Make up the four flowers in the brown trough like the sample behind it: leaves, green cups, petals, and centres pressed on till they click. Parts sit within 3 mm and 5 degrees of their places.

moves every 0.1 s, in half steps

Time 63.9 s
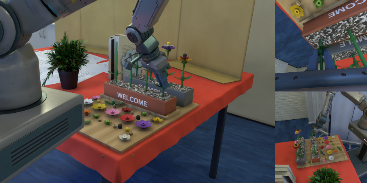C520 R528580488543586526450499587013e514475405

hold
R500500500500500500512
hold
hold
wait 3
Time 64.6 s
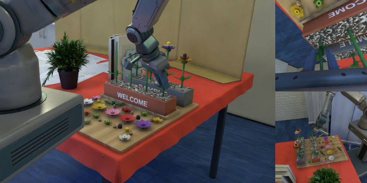C520 R528580488543586525450500587025e514475405

R491480495
R478454486
R463428478
R453416475500502500494e449420474
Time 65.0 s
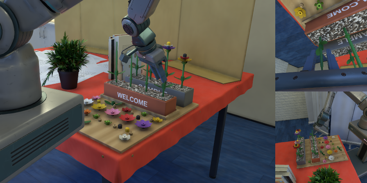C520 R524571485543586526450499587025e510467402

R446428482500508500500
R440456495500516500500
R437502515500522500500
R435540529500528500500
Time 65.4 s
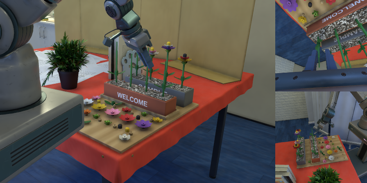C520 R513561483546586522457499590019e502458405

R431562538498532500500
R431572542498534500500
R429576542500536500500
R429576540500536500500
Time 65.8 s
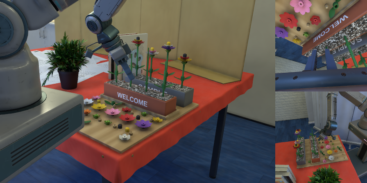C520 R496577493550586508484500599019e504471431

R431576540500534498500
R436576537500530498500
R451566529500522500500
R469550520500514500500
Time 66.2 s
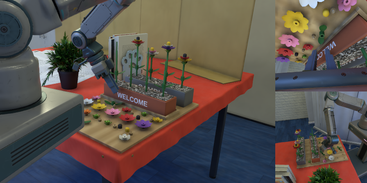C520 R483593501551586497506500600019e499488452

R485526508
hold
hold
hold
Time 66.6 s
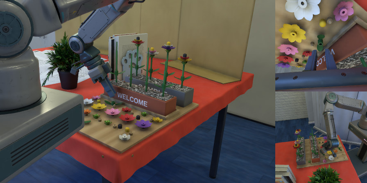C520 R481596502551586495509500600019e497491455

R502520500
R502540500
R500542500
R500532500
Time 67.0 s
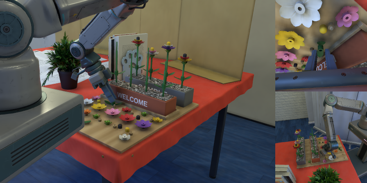C520 R481603502551586495509500600019e497496456

R500518500
hold
hold
R500498500500500500492
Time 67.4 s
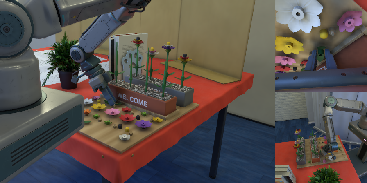C520 R481605502551586496509500600019e497498457

hold
R500500500
hold
hold
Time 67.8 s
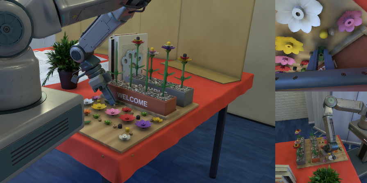C520 R481605502551586496509500600013e497498457

hold
R500472500500500500497
R500442500500496500500e498452484
R502410500500492500500e499424469
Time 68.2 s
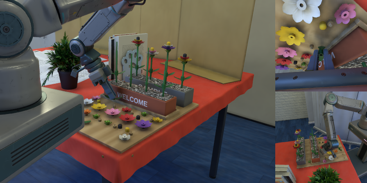C520 R481599502551586496507500600012e497493455

R504390501500488500497
R510380502500484500500
R514380500500482500500
R520380499500480500500
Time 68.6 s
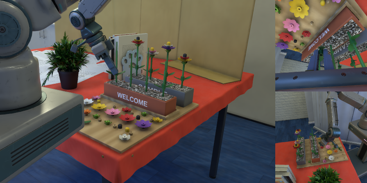C520 R483574502551586502496500600011e497474444

R529384498500480500500
R547392499500480500500
R565404496500480500500
R588428493500482500500
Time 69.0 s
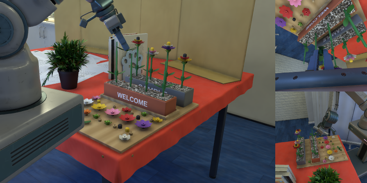C520 R495548501550586511479500598011e497459426

R600454491500484500500
R590482494500488500500
R568500494500492500500
R535504497
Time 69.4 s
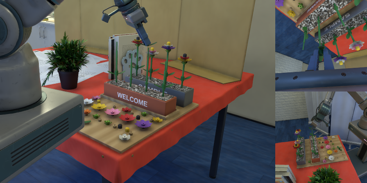C520 R513545500548586515471500596011e501458413

R512502500
R500500500500500498500
hold
R500504500
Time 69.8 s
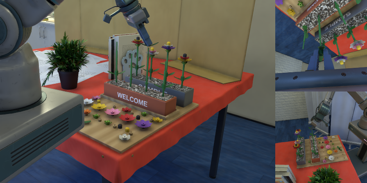C520 R513545500549586515471500596011e501459413

R500520502494500497500
R498538502488500496500
R497544504488500496500
R500540502488500496500
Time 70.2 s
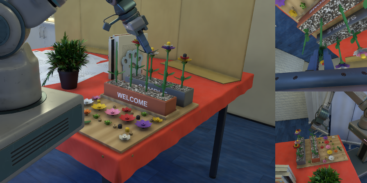C520 R513552500551586510471507596011e502462419

R500526502
R500514502
R500506500
R500504498504500503500
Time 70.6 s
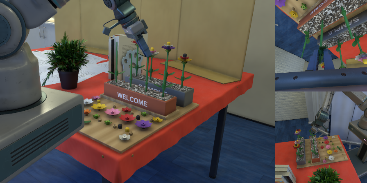C520 R513555500552585507471510595012e503464421

R500504498512500504507
R500506498517500507500
R500506498511500506500
R500506500504500503507
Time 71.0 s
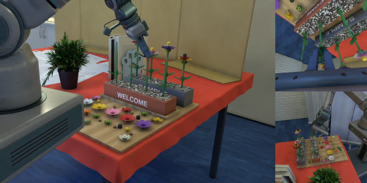C520 R513556499549586515471500596013e504464417

R500502502
hold
hold
R500500500
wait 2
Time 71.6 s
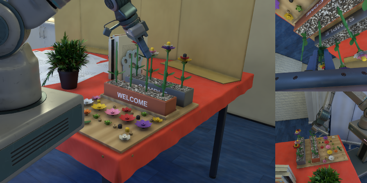C520 R513556500549586515471500596014e504464417

R500530500500496500500
R500560500500494500500
R502570502500492500500
R500562500500492500500
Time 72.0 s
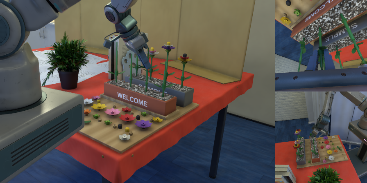C520 R513568500548586517467500594014e507470419

R500556500502494500500
R500552500500494500500
R500544500500494500500
R500538500500496500500
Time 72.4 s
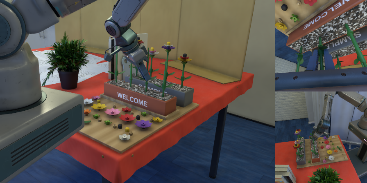C520 R513578500548586520463500593014e511477422

R500522500
hold
hold
R500500500500498500512
hold
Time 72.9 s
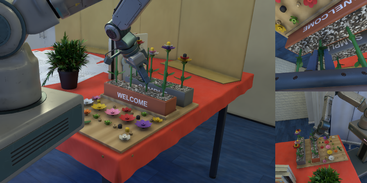C520 R513580500548586520462500593014e511479422

hold
hold
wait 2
R487478494500504500500
R470454485500510502500
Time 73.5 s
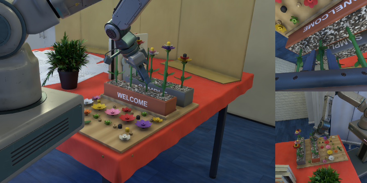C520 R512579499548586520462500593026e511477422

R444438469497522504500
R424440454495534503500
R407468443495540503500
R401500434495546505500
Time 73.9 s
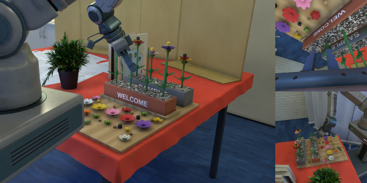C520 R496568490548587508484501599026e504468423

R405534431495548507500
R411556434495550507500
R415570436495550507500
R419576437497548508500
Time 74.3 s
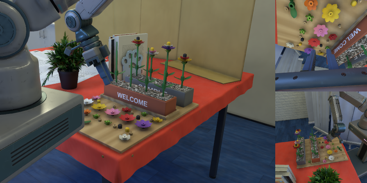C520 R477578476543589488520504598026e502473435

R420576439499544508500
R422574442499540508500
R435562452499530506500
R453546464499520504500
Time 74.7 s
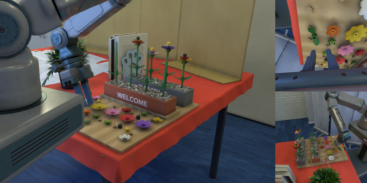C520 R460593464534591476547506588026e502487446

R476524482500510502500
R493506495
hold
hold
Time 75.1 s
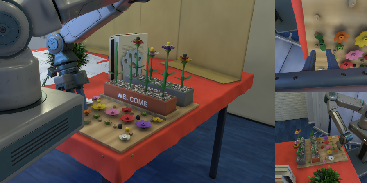C520 R457596462532591475550506586026e502490448

R500520500
R500540500
R500542502
R500532500
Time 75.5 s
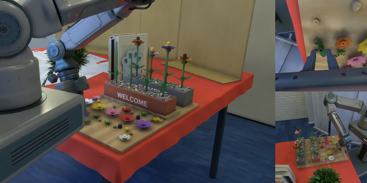C520 R457602462532591474551506586026e502495450

R500518500
hold
hold
R500500500500500500485
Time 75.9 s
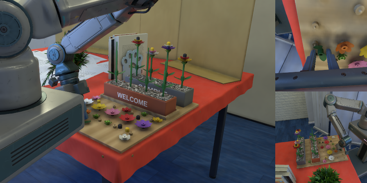C520 R457605462532591475550506586026e502497451

hold
hold
hold
hold
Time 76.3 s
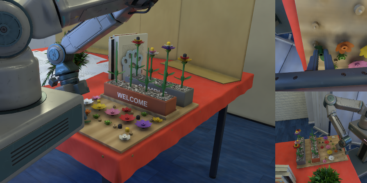C520 R457605462532591475550506586013e502497451

hold
R502474502500498500497
R509448507500494500500
R524428526500484498500
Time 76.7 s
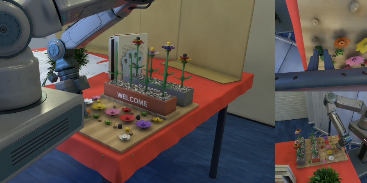C520 R458600463532591475549506587012e502492449

R537418546501474496500
R549414560501466494500
R555418565501462494500
R558424570501460494500
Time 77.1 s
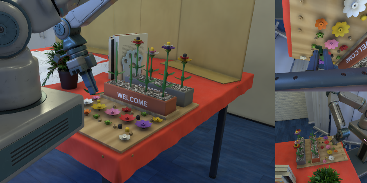C520 R467584473539590483530505595011e501477441

R558426572503458494500
R560428574503456494500
R559430576503456494500
R559432578505456495500
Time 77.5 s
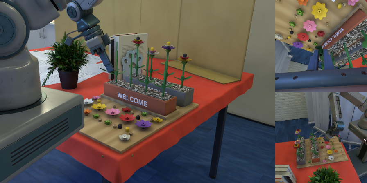C520 R480568489546589498499503600011e500468433

R561434578505458495500
R561440578505464495500
R559452576505468497500
R546480558502476498500
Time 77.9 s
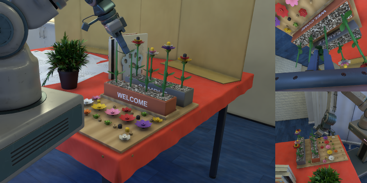C520 R493554506547587514471500596011e501465427

R529506535502486498500
R511510518
R501504506
hold
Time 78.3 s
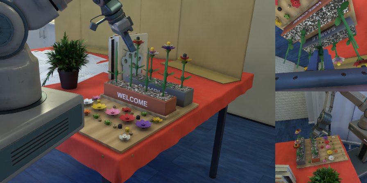C520 R498554512546587519462499593011e503467428

hold
R500522500494500497500
R500540500489498494500
R499546504489500494500
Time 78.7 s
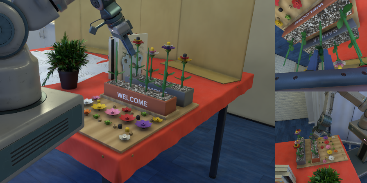C520 R498558512548586516462504592011e502470431

R500538502490500497500
R498526502494500497497
R498514502
R498506500
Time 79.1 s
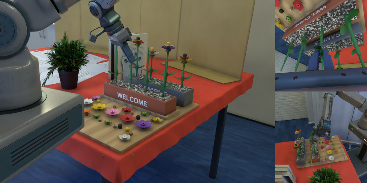C520 R498564512550586512462509592011e502473436

R501504496502500502500
R500506498509500505507
R500506498517500509500
R500508498513500508500
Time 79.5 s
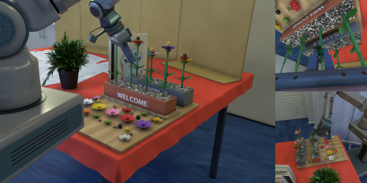C520 R498564512548586518462502592013e504473432

R500508500503500505507
hold
hold
hold
hold
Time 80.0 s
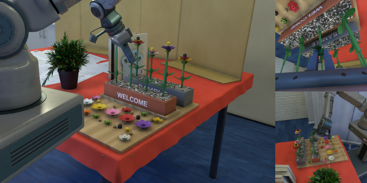C520 R498564512547586520462500592013e504473431

R500500500
R500494500
hold
R500496498
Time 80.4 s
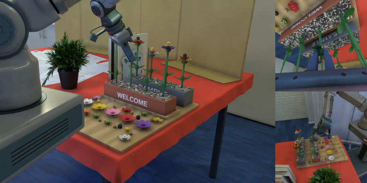C520 R498564512546587519462500592013e504472431

R500498500
hold
R500498500502500500500
R500500498510500503500
R503502496517500507500
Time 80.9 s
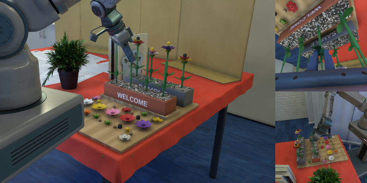C520 R498563512545586523462495592013e505472429

R502504498515500506500
R500506500
R500508502500500500500
R497506504496500497500
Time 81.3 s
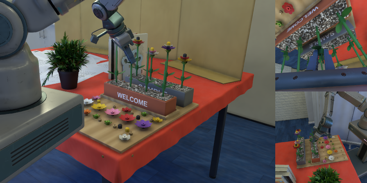C520 R499565512543586527462490592013e507473426

R500502502488500496500
R500502500483500493500
R500502500487500494500
hold
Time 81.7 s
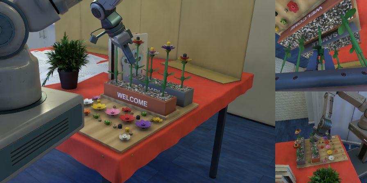C520 R499565512546586519462500592013e504473431

R500500500500500500500
hold
R500506500
R500536500
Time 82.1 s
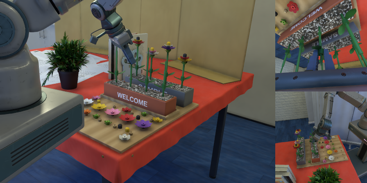C520 R499566512546586520462500592013e504473431

R498566500
R500572500
R498558500
R498532500
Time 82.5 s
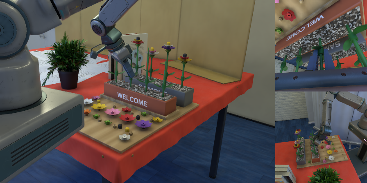C520 R498579512546586519462500592013e506482436

R500512500
hold
hold
R500502500500500500512
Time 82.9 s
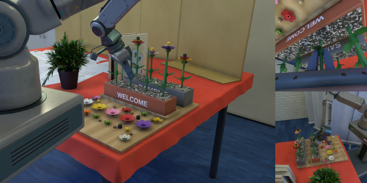C520 R498580512546586520462499592013e507483436

hold
hold
R500498500
hold
hold
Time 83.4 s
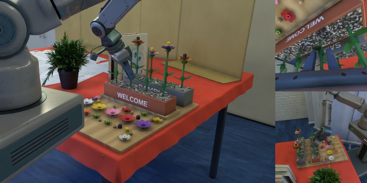C520 R498581512546586520462499592025e507483437

hold
R487476494
R474448488
R458422481
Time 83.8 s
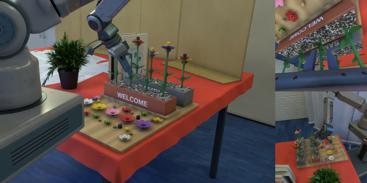C520 R494573511546586520462499592025e505479435

R451408478500502500500
R447398476500508502500
R449394478497518506540
R465398491497534510540e469454493
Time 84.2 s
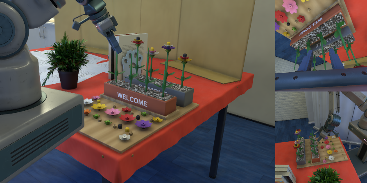C520 R485554506546587517468499595040e499464430

R483404505496548512540e471472508
R501416520496556514540
R512426530498556514530
R517436535500556514500
